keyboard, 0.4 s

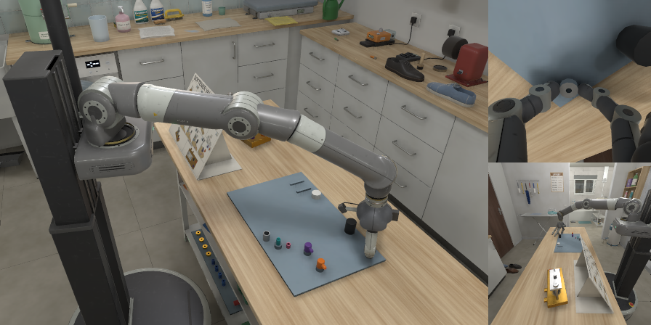R 385 904 863, 8 100 -3, 34 0 94, 24, tips 0 -26 176, 30 125 157, 0 21 178, -30 125 157. Base. Camera 936, 0 57 82, 100 0 0

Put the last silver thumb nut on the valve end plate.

> r1 x18 thumb 0 12 -5 index 0 -7 6 middle 0 -18 -9 ring 0 -7 6
